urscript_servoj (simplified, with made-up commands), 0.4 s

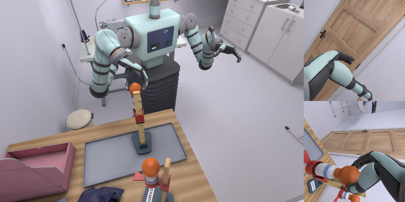R joints 39 48 24 126 117 -137 12, 445 -345 376, 56 -30 -77, 50 87 3, 39, tips 5 10 104, 18 62 105, 4 63 105. L joints 35 16 -14 136 27 -87 136, 497 85 396, 61 -79 -4, -80 -61 -1, 81, tips 13 10 103, 18 -89 104, 3 -89 105. Torso joints 288. Base. Camera 870 -519 760, -61 35 -71, 51 86 -3
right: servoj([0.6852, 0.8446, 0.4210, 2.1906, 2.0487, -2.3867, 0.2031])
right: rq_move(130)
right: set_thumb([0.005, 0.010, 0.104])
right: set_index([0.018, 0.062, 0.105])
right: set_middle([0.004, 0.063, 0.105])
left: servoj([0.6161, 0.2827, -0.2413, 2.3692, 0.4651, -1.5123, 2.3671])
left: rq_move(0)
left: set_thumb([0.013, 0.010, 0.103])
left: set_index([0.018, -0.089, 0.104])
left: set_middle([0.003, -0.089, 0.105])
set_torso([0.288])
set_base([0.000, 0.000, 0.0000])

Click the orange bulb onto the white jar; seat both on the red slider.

right: servoj([0.6894, 0.8439, 0.4140, 2.1912, 2.0438, -2.3849, 0.2068])
right: rq_move(179)
right: set_thumb([0.008, 0.034, 0.100])
right: set_index([0.018, 0.048, 0.102])
right: set_middle([0.004, 0.054, 0.103])
set_base([0.000, 0.000, 0.0003])
